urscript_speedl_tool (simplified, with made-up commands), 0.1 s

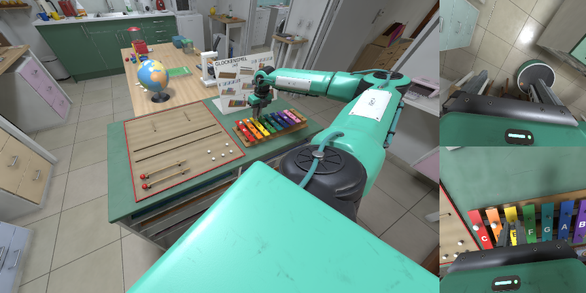R 195 494 662, 0 100 0, 92 0 40, 13. L -589 259 -132, 0 100 0, 69 0 72, 110. Base. Head -46 48. Camera 577, 0 75 67, 100 0 0

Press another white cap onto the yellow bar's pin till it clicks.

right: speedl(in_tool([0.000, 0.000, 0.000, 0.00, 0.00, 0.00]), a=5)
right: rq_move(255)
left: speedl(in_tool([0.000, 0.000, 0.000, 0.00, 0.00, 0.00]), a=5)
left: rq_move(0)
set_base([0.000, 0.000, 0.00])
set_head([0.00, 0.00])
